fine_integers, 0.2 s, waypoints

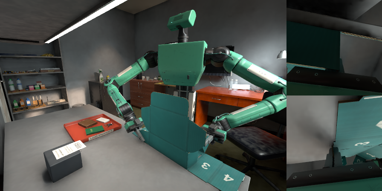R 527 -75 18, 21 72 -66, -97 26 -2, 2. L 491 228 69, 94 -33 -12, 33 94 -1, 2. Base. Camera 1099 256 429, -84 -48 -23, -49 87 -2
52709,-7516,1818,-14570,18763,6381,245,49075,22841,6871,2766,16715,-2582,248,0,0,0

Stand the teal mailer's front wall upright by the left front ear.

52765,-7663,1186,-14596,18933,6323,0,50291,22585,6331,3012,18597,-2277,0,10,13,2
